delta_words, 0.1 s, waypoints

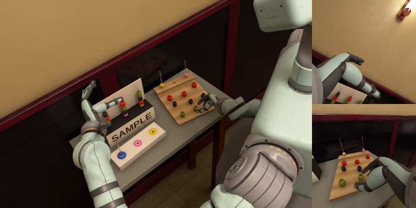R 75 897 815, -74 66 13, 18 0 98, 20, tips 13 17 105, 12 62 106, 5 37 62. L -210 560 595, 54 4 84, 82 19 -54, 81, tips 13 10 103, 18 -89 104, 3 -89 105. Camera 962, -9 72 69, 99 12 0

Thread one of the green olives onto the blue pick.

R right 12 down 5 away 10 ccw 1 open 1t500500500i500499500m500500500 L right 0
